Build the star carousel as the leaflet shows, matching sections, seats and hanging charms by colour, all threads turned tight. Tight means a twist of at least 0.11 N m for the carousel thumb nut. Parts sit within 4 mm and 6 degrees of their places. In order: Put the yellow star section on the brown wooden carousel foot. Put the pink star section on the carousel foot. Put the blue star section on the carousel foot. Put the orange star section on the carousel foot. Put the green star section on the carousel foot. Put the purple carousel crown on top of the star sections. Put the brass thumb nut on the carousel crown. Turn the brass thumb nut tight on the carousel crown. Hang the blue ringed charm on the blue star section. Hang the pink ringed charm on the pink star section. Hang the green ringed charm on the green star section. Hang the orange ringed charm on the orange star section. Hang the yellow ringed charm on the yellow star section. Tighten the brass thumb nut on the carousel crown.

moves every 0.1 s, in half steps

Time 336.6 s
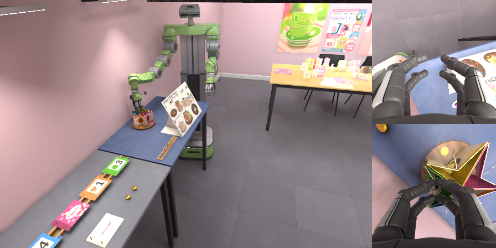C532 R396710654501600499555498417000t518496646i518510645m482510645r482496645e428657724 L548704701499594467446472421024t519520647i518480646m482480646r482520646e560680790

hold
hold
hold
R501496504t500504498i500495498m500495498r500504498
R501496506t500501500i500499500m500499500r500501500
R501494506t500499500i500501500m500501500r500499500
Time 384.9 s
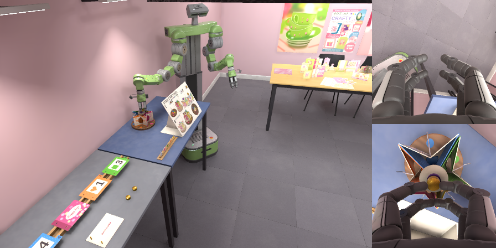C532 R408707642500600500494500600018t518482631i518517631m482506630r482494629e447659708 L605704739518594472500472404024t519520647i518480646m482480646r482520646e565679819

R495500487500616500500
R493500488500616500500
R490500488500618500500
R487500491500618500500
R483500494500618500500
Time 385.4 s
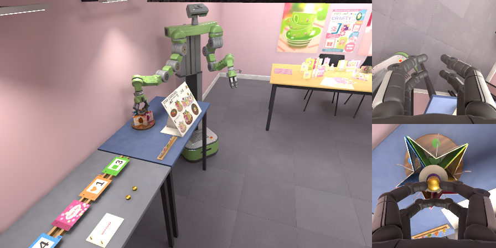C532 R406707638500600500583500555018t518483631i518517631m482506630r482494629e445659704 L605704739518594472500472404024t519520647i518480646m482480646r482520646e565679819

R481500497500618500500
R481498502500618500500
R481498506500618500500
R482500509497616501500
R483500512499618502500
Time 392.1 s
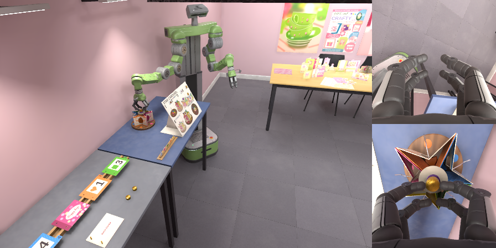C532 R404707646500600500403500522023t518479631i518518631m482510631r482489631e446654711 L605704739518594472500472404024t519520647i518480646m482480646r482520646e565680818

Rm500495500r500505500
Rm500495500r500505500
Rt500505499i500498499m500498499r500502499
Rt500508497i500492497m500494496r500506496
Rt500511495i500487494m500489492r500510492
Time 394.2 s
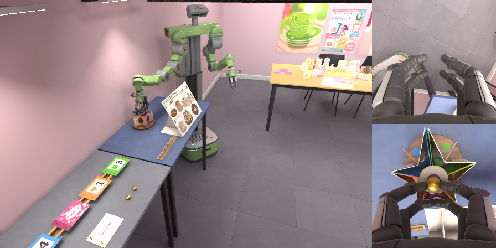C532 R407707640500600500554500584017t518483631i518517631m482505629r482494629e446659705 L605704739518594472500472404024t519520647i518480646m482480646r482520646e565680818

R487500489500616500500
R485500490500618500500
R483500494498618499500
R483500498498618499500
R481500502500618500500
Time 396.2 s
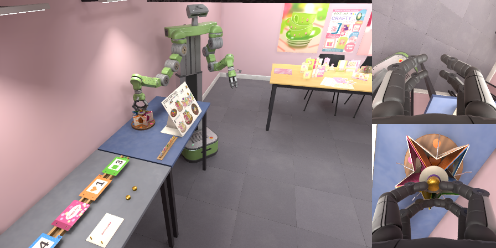C532 R403707647500600499400500498017t518483631i518516631m482505629r482494629e443669708 L605704739518594472500472404024t519520647i518480646m482480646r482520646e565680818

hold
R501500503
hold
Rt500507497i500489495m500491495r500508496
Rt500502499i500496499m500497499r500503499
R498500504502494501500t500499500i500501500m500501500r500499500
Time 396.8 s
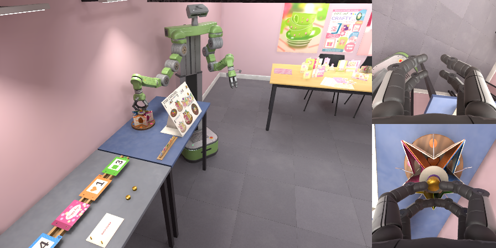C532 R403707646500600499400500504018t518482631i518516631m482506630r482494630e444669708 L605704739518594472500472404024t519520647i518480646m482480646r482520646e565680818

R496500503502484501500t500499500
R496500503500472500500t500498500i500502500m500502499r500498499
R492500503500450500500i500503500m500502499r500498499
R488498501500426500500t500495500i500506500m500507500r500493500
R487496496500402500500t500491501i500510500m500515501r500486501
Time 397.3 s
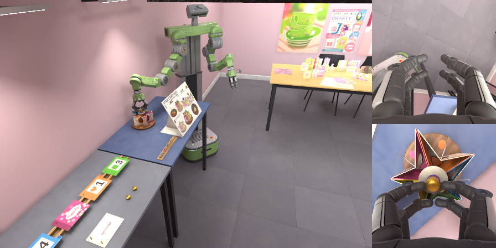C532 R401707646500600500408500461027t518478631i518521631m482510630r482489629e443668707 L605704739518594472500472404024t519520647i518480646m482480646r482520646e565680818

R487496494500386500500t500492500i500506500m500514501r500487501
R489496490500380500500t500498499i500502500r500490501
R493498488500378500500t500503499i500498500m500505500
R495498487500376500500t500505499
R498498486500378500500t500503500i500498500
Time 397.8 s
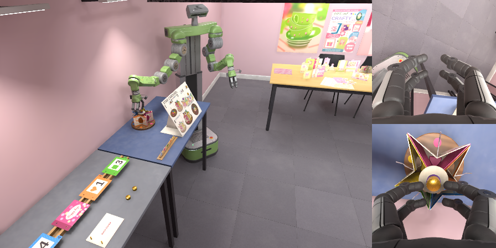C532 R399707643500600500490500400032t518476631i518524631m482523630r482477630e441663705 L605704739518594472500472404024t519520647i518480646m482480646r482520646e565680818

R503496486498378499500
R507496486498378499500
R511496487500378500500
R512498488500378500500
R515498492500378500500
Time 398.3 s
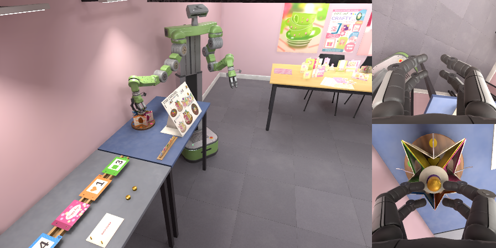C532 R401707638501600501584500445031t518477631i518523631m482523630r482477630e441658702 L605704739518594472500472404024t519520647i518480646m482480646r482520646e565680818

R518498495499376502500
R520498501500378500500
R521498503500378500500
R519496507498378499500e511510505
R518498513500376500500e509516509
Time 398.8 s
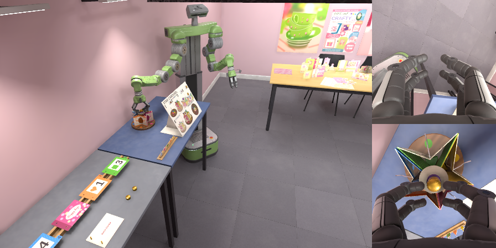C532 R405707638500600500587500549031t518477631i518523631m482523630r482477630e444659703 L605704739518594472500472404024t519520647i518480646m482480646r482520646e565680818

R514498516500376500500
R512498517500376500500
R509498518500378500500
R506496521500378500500
R501498521500378500500
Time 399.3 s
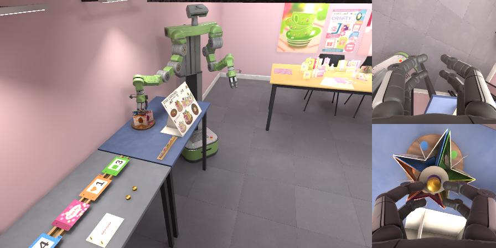C532 R407707642500600500497500600031t518477631i518523631m482523630r482477630e447660707 L605704739518594472500472404024t519520647i518480646m482480646r482520646e565680818

R497498521500376500500
R492498521500376500500
R490498520500378500500
R487498514500378500500
R486498511500384500500
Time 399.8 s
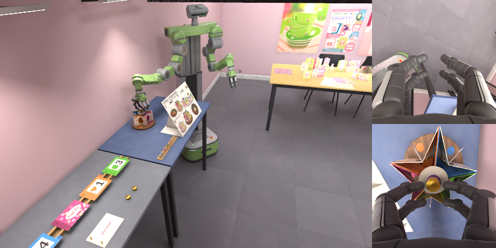C532 R405707646500600500410500544031t518477631i518523631m482523630r482477630e447657710 L605704739518594472500472404024t519520647i518480646m482480646r482520646e565680818

R490496506500426500500
R497498505500470500500
hold
hold
Rt500502500i500497500m500497500r500503500
R501496503t500505500i500495500m500495500r500505500
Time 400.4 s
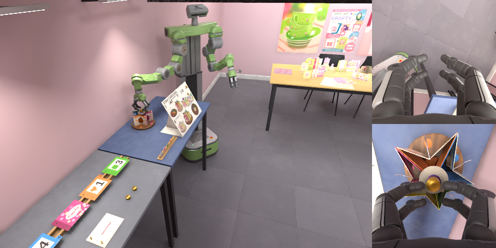C532 R404707646500600500402500522029t518477631i518522631m482522630r482478630e446656710 L605704739518594472500472404024t519520647i518480646m482480646r482520646e565680818

Ri500495500
Rt500504500i500495500m500495500r500505500
Rt500498500i500495500m500495500r500505500
Ri500495500m500495500r500505500
Ri500500499m500495500r500505500
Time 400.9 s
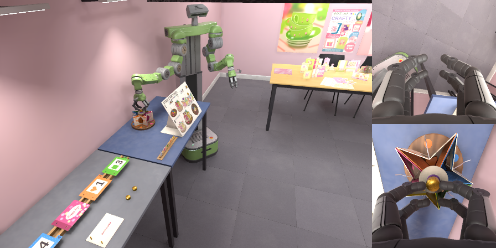C532 R404707646500600500402500522022t518479631i518517631m482515630r482485630e446655710 L605704739518594472500472404024t519520647i518480646m482480646r482520646e565680818

R503498504i500501499m500495500r500505500
Rm500495500r500505500
Rm500495500r500505500
Rm500495500r500505500
Rm500495500r500505500
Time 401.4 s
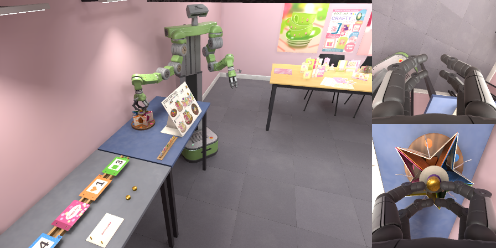C532 R404707646500600500402500522024t518478631i518518631m482508631r482492631e446656710 L605704739518594472500472404024t519520647i518480646m482480646r482520646e565680818

Rt500503500m500499500r500501500
Rt500508498i500493497m500495496r500505496
Rt500511495i500487493m500489492r500511492
Rt500512494i500483491m500486490r500514490
hold
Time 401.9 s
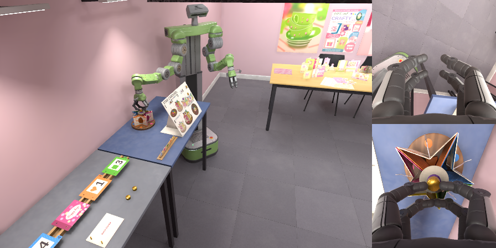C532 R404707647500600500402500522018t518483630i518517630m482506629r482494629e446656710 L605704739518594472500472404024t519520647i518480646m482480646r482520646e565680818

Rt500512494i500482491m500485491r500515491
R501498503500504500500
R504498502500522500500
R506498501500544500500
R510498498500564500500
R511498496500580500500
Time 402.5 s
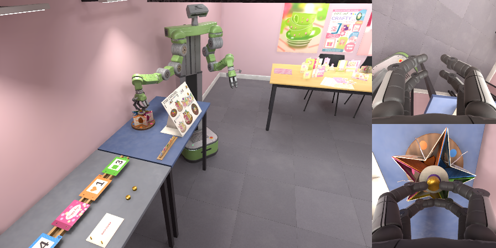C532 R405707646500600500412500548018t518483631i518517631m482506630r482494630e447657710 L605704739518594472500472404024t519520647i518480646m482480646r482520646e565680818

R511500492500600500500
R511500487500614500500
R507500486500622500500
R503500484500622500500
R499498484500624500500
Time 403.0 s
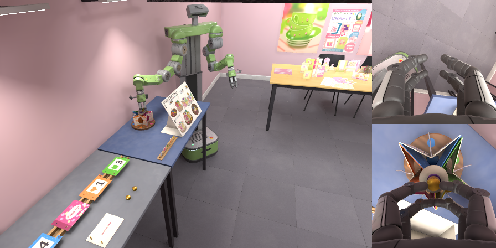C532 R408707643500600500491500600018t518483631i518517631m482506630r482494630e447660707 L605704739518594472500472404024t519520647i518480646m482480646r482520646e565680818

R496498485500624500500
R491500487500624500500
R488498488500622500500
R487498491500624500500
R483498494499624502500
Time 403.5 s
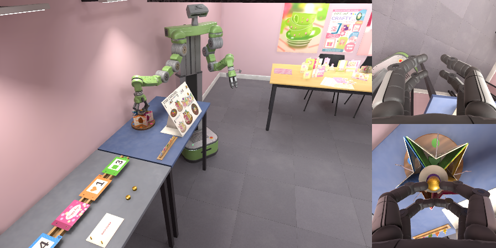C532 R406707638500600501584499554018t518483631i518517631m482506630r482494630e444659703 L605704739518594472500472404024t519520647i518480646m482480646r482520646e565680818

R481500497499624502500
R481498502499624502500
R481498506498624499500
R481498511498624499500
R484500514500624500500
